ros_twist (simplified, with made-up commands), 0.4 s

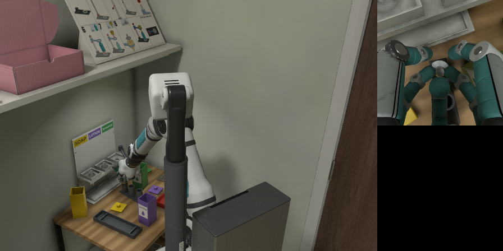R 700 -1 868, 57 4 -82, -61 -64 -46, 28, tips 0 -30 147, 30 -10 147, 8 11 146, 12 -17 93, -14 -6 146. Camera -601 530 1802, 74 -51 -43, -56 -83 2

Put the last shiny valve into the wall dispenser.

twist: {linear: {x: 0.001, y: 0.000, z: 0.179}, angular: {x: 0.00, y: 0.00, z: 0.00}}
gripper: {position: 0.024}
thumb: {thumb_x: 0.000, thumb_y: 0.000, thumb_z: 0.000}
index: {index_x: 0.000, index_y: 0.000, index_z: 0.000}
middle: {middle_x: 0.000, middle_y: 0.000, middle_z: 0.000}
ring: {ring_x: 0.000, ring_y: 0.000, ring_z: 0.000}
little: {little_x: 0.000, little_y: 0.000, little_z: 0.000}
